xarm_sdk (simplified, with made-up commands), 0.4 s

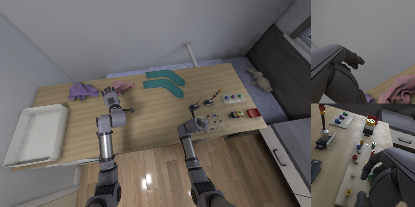R 432 -346 845, 34 0 -94, -13 -99 -4, 11, tips 16 28 108, 23 65 110, 5 44 74, -11 40 66, -27 38 59. L 607 209 1018, 52 24 -82, -80 -21 -57, 96, tips 15 12 123, 26 -105 124, 5 -106 125, -16 -106 122, -40 -102 103. Base. Camera 221 -7 1673, 43 -5 -90, -12 -99 0
right.set_servo_cartesian([431.5, -346.0, 845.3, -177.4, -19.8, -8.3])
right.set_gripper_position(100)
right.move_thumb(15.6, 27.9, 108.1)
right.move_index(22.5, 64.8, 109.6)
right.move_middle(5.0, 43.5, 74.1)
right.move_ring(-11.3, 39.9, 65.7)
right.move_little(-27.1, 37.6, 59.1)
left.set_servo_cartesian([606.8, 209.3, 1017.8, -145.3, 4.6, -71.8])
left.set_gripper_position(850)
left.move_thumb(15.0, 12.0, 123.1)
left.move_index(25.9, -105.4, 124.4)
left.move_middle(5.0, -106.2, 125.3)
left.move_ring(-16.1, -106.3, 121.7)
left.move_little(-39.7, -102.0, 103.2)
base.move(0.0, 0.0, 0.0)

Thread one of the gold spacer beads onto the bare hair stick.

right.set_servo_cartesian([436.5, -345.0, 838.6, -177.4, -19.8, -8.4])
right.set_gripper_position(99)
right.move_thumb(15.5, 28.5, 107.4)
right.move_index(22.4, 64.6, 109.0)
right.move_middle(5.0, 43.5, 74.0)
right.move_ring(-11.3, 39.9, 65.6)
right.move_little(-27.0, 37.6, 59.0)
left.set_servo_cartesian([606.5, 209.3, 1017.4, -145.4, 4.6, -71.8])
base.move(0.2, 0.1, 0.0)
